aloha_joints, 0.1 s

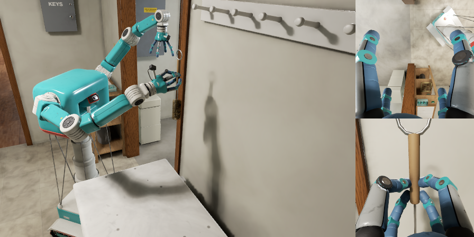R joints 79 46 -36 70 -63 20 -81, 688 -141 539, 64 72 26, 65 -33 -68, 18, tips 0 -15 121, 15 0 121, 0 16 121, -16 0 121. L joints 144 50 -120 46 -40 116 -70, 456 283 536, 0 0 -100, 0 -100 0, 126, tips 0 73 123, 73 0 123, 0 -73 123, -73 0 123. Torso joints 454. Camera 982 -1176 883, -24 86 -46, 96 29 5
[2.517, 0.873, -2.094, 0.810, -0.706, 2.033, -1.221, 1.00, 0.000, 0.073, 0.123, 0.073, 0.000, 0.123, 0.000, -0.073, 0.123, -0.073, 0.000, 0.123, 1.387, 0.801, -0.623, 1.218, -1.102, 0.346, -1.418, 0.14, 0.000, -0.015, 0.121, 0.015, 0.000, 0.121, 0.000, 0.016, 0.121, -0.016, 0.000, 0.121, 0.454]

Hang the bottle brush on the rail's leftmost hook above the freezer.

[2.508, 0.874, -2.105, 0.824, -0.699, 2.018, -1.223, 1.00, 0.000, 0.073, 0.123, 0.073, 0.000, 0.123, 0.000, -0.073, 0.123, -0.073, 0.000, 0.123, 1.370, 0.790, -0.611, 1.211, -1.099, 0.351, -1.437, 0.02, 0.001, 0.005, 0.108, -0.017, -0.001, 0.094, 0.004, -0.006, 0.108, 0.005, -0.002, 0.109, 0.481]
